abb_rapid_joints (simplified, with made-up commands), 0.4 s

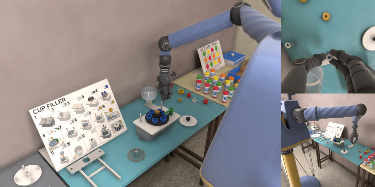R joints 96 46 -119 93 -66 3 -23, 790 -377 90, -1 0 -100, -94 35 0, 8, tips 0 -16 176, 15 14 178, -15 14 178. Torso joints 797. Base. Camera -128 696 961, 62 -59 -52, -69 -72 -1
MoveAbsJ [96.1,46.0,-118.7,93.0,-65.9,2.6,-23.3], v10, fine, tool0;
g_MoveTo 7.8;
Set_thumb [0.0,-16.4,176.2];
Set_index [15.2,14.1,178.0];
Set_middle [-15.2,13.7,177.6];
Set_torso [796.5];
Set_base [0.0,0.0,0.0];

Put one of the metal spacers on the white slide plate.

MoveAbsJ [102.8,45.7,-117.9,99.6,-71.9,5.9,-28.9], v300, fine, tool0;
g_MoveTo 0.0;
Set_thumb [0.0,-5.4,171.2];
Set_index [15.2,4.1,174.0];
Set_middle [-15.2,5.7,174.6];
